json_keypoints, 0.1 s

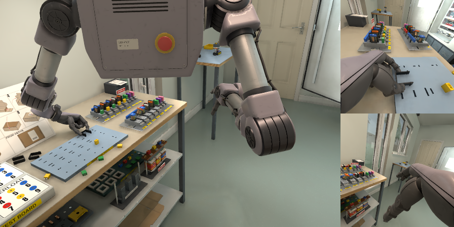R 316 -239 211, 45 38 -81, 89 -17 42, 96, tips 15 -12 123, 26 105 124, 5 106 125, -16 106 122, -40 102 103. L 410 394 26, -31 -57 -76, -92 38 9, 19, tips 15 -22 124, 22 -68 126, 5 -44 68, -11 -40 60, -27 -38 55. Base. Camera -698 -74 655, 90 2 -44, 1 -100 -3
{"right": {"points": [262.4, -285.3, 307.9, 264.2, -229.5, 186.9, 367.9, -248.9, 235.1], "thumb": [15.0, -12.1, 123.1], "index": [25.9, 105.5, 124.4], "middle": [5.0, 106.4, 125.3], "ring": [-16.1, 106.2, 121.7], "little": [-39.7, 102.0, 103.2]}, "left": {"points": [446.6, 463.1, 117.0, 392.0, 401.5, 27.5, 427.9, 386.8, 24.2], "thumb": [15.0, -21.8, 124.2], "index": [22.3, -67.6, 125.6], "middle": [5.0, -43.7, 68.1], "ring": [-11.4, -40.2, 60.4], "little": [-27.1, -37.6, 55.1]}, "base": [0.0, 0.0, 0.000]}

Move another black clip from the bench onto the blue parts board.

{"right": {"points": [262.4, -285.4, 308.0, 264.3, -229.6, 187.0, 368.0, -249.0, 235.2], "index": [25.9, 105.4, 124.4], "ring": [-16.1, 106.2, 121.8]}, "left": {"points": [447.1, 462.5, 117.0, 399.4, 398.1, 26.9, 421.9, 388.9, 24.9], "thumb": [16.0, -29.8, 123.2], "index": [21.3, -60.6, 123.6], "middle": [5.0, -43.7, 65.9], "ring": [-11.4, -41.2, 58.1], "little": [-27.1, -38.6, 53.1]}, "base": [0.1, -0.1, 0.000]}
